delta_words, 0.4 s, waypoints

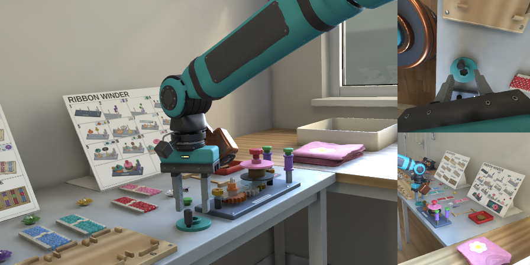R -28 269 810, 0 100 0, -95 0 32, 46. Camera 311, -1 15 99, 100 6 0

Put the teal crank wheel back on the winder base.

R down 22 tipaway 0
